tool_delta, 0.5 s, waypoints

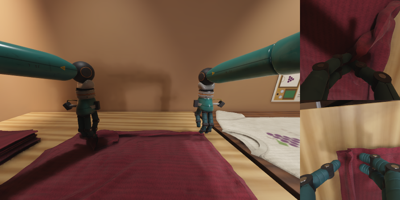R 243 240 430, 0 100 0, -2 0 -100, 34, tips 0 -26 145, 12 25 147, -12 25 148. L -230 225 354, 0 100 0, 0 0 100, 0, tips 0 7 146, 12 -5 148, -12 -4 147. Base. Head 0 14. Camera 288, 0 24 97, 100 0 0

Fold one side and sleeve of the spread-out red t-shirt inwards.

R500498502500500500496t500502501i500498500m500498499 Lt500470481i500525486m500521489 E500499
